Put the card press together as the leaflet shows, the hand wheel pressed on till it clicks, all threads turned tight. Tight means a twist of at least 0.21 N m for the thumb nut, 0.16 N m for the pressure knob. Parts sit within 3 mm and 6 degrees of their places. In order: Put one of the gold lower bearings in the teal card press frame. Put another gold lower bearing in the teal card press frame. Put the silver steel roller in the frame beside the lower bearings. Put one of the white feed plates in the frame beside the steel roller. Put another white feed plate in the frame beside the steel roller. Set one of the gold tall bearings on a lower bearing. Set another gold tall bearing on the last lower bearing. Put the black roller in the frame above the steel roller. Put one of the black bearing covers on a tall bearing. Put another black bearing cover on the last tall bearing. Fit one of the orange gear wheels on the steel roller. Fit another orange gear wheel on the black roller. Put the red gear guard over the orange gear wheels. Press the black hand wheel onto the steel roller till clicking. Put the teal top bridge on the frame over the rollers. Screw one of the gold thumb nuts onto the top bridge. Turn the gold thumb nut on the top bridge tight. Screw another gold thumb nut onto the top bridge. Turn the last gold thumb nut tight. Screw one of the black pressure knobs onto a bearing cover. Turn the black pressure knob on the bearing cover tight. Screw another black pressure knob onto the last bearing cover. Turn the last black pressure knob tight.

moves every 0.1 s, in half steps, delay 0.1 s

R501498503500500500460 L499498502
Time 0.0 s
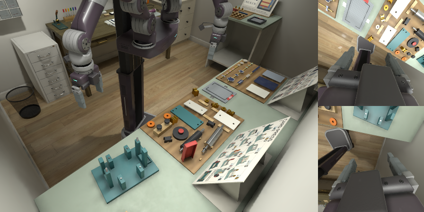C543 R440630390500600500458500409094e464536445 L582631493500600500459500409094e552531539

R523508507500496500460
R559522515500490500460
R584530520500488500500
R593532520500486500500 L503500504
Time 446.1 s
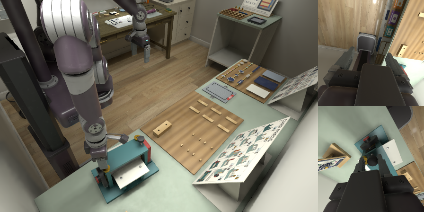C543 R455669345499600500478500598039e453542354 L482637485500600500570500429094e425541474

hold
R500500503500502500461
R498500501500506500500
R497498500500526500500
R500498493497550500500
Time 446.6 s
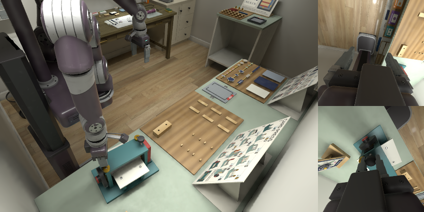C543 R455669346499600501487499599028e454542353 L482637486500600500570500429094e425541474

R500498493497562500500
R499498496497562500500
R499498496497562500500
R499498496497562500500
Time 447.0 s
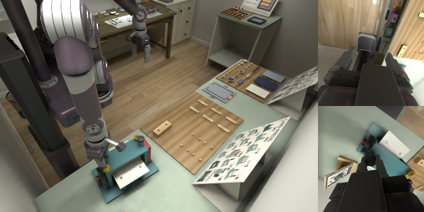C543 R455669346499600501527500596028e453542353 L482637485500600500570500429094e425541474

R500498497497562500500
R500498497497562500500
R500498497498562501500
R502496499498560501500
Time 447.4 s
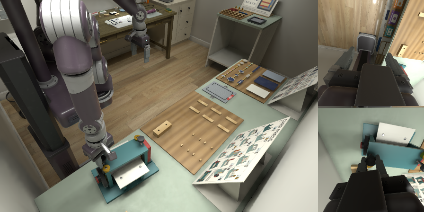C543 R454669345499600501572500570028e453542353 L482636485501600500570500429094e425541474

R501498502500476500500
hold
hold
hold
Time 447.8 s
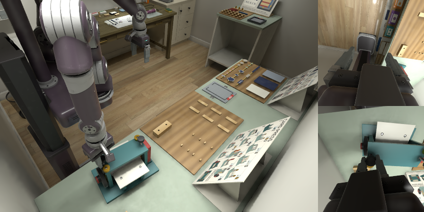C543 R454669345499600501564500577028e453542353 L482637485500600500570500429094e425541474

hold
R501498502499510498500
R501498502499520498500
R501498502500524500500
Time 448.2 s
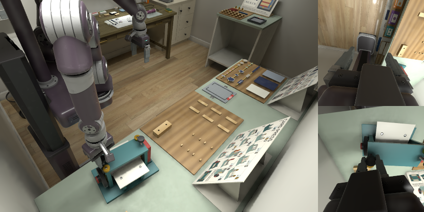C543 R454669345499600501569500573028e453542353 L482636485500600500570500429094e425541474

R501498502500522500500
R501498502499516498500
hold
hold
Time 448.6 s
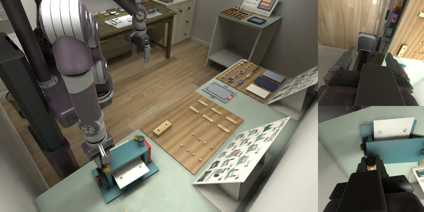C543 R454669345499600501576500565028e453542354 L482636485500600500570500429094e425541474

hold
R500498503500500500500
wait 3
R500498503500500500510
hold
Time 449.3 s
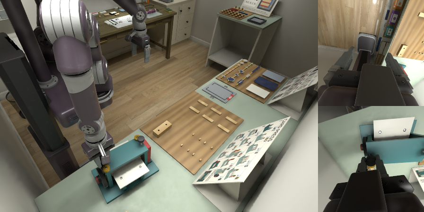C543 R454669345499600501576500566029e453542353 L482636485500600500570500429094e425541474

hold
R498500501
R498500501500502500500
hold
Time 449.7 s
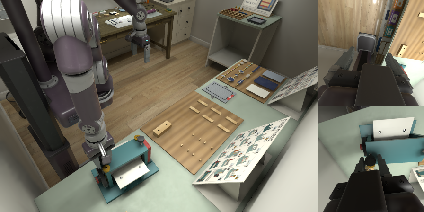C543 R455669345499600501576500565038e453542353 L482637485500600500570500429094e425541474

R498498504500502500500
hold
hold
R497498502502500499500
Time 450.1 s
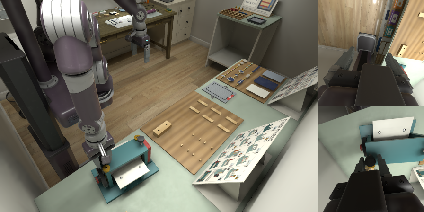C543 R455669345499600501577501564038e453542354 L482637485500600500570500429094e425541474

hold
R497500502501500502500
hold
R497498502
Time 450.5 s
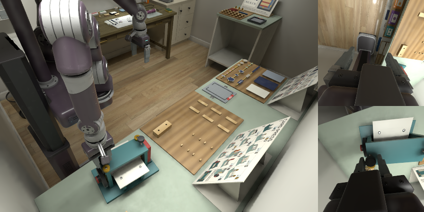C543 R454669346498600502577500564038e453542353 L482637485500600500570500429094e425541474

hold
R497498502
R497494502e502496499
R497484502
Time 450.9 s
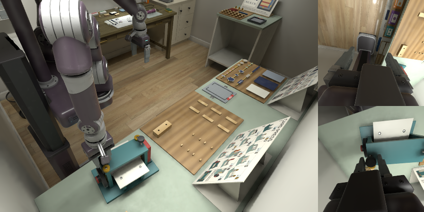C543 R454669346498600502576500564038e453541353 L482636485500600500570500429094e425541474

R500474503
R501472502
R502472503
R500472503e496476525
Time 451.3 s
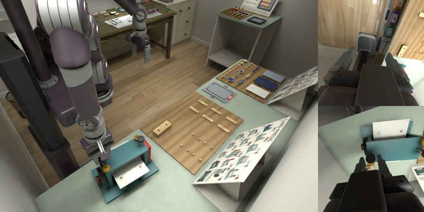C543 R454662346498600501577500564038e453535353 L482637485500600500570500429094e426541474

R494456502501500502500e488468558
R494430502502500503540e482456595
R501404509506500498540
R509396513509500491521e468454637 Le500502500
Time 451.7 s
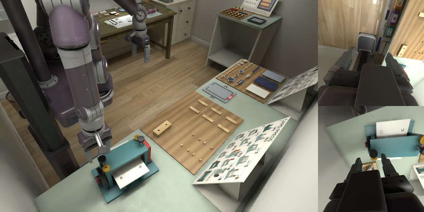C543 R454647347494600499577505564080e452525366 L482636485500600500570500429094e426540474

R504420505e466488623
R498430501e465502615
R499424498e464498617
R500422500e464498620
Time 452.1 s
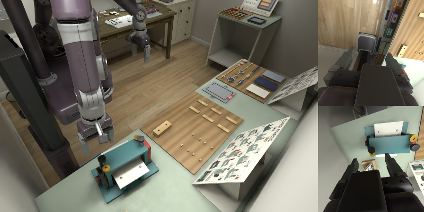C543 R454646347493600500576505564080e451523371 L482637485500600500570500429094e425541474

Re464498620
R498420504e464498620
R498498504500500500500
R498498501
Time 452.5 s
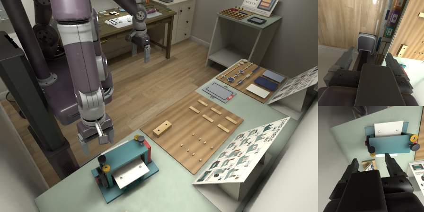C543 R454646347493600500576505564080e451523371 L482637485500600500570500429094e425541474

hold
hold
hold
hold
R497492502 L498494501
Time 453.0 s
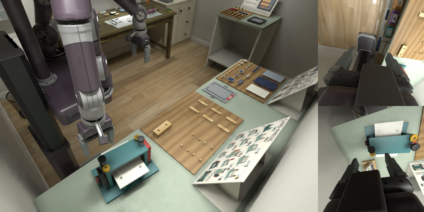C543 R454646347493600500576505564080e451523371 L482637485500600500570500429094e425541474

R498480501e500482500 L498480501e500482500
R498464501e500466500 L498462501e500466500
R498452501e501456504 L498452501e497458500
R498450501e499454506 L497452502e497456500
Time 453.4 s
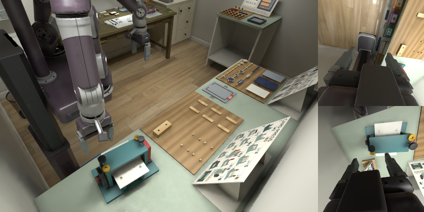C543 R454639347493600499576506564080e451516372 L482629485501600500570500429094e425535474

R498454501e500456503 L497454502e500456500
R498456501e500458500 L498456501e502456499
R498456501e500458500 L498458501e502456499
R498464501e501462492 L498464501e503460500
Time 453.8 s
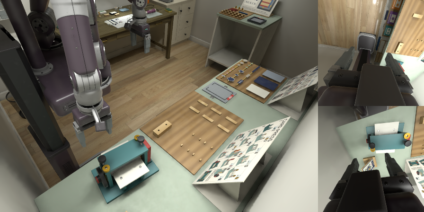C543 R454629347493600499576506564080e451506372 L482619485500600500570500429094e425525474

R498478501e502476489 L498478501e506472501
hold
hold
hold
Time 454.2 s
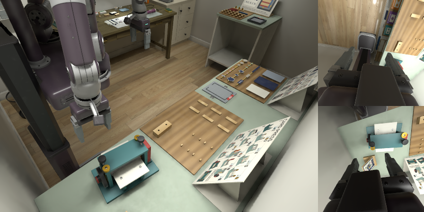C543 R454627347493600500576505564080e451503370 L482617485500600500570500429094e426521474

hold
L497498502
hold
hold
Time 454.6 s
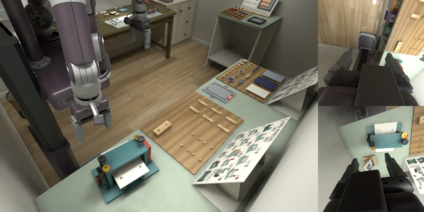C543 R454626347493600500576505564080e451503371 L482617485500600500570500429094e425521474

hold
hold
R497498502
hold
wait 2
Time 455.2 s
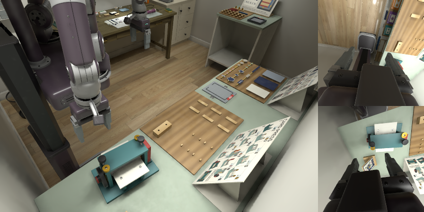C543 R454626347493600500576505564080e451503371 L482617485500600500570500429094e425521474

hold
hold
hold
hold
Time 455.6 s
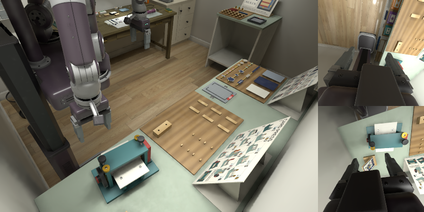C543 R454626347493600500576505564080e451503371 L482617485500600500570500429094e426521474

done
